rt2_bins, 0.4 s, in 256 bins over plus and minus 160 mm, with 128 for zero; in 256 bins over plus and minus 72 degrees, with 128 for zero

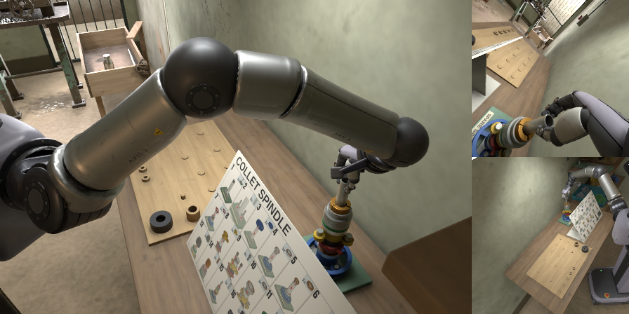R 423 -486 274, 3 1 -100, 79 61 3, 14, tips 12 24 104, 19 50 105, 6 51 105, -8 36 47. Base. Camera -101 -566 730, 66 42 -62, 53 -85 -1

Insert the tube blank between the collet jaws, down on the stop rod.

0 128 128 111 128 128 128 254 128 128 128 128 128 128 128 128 128 128 128 128 128 128 128
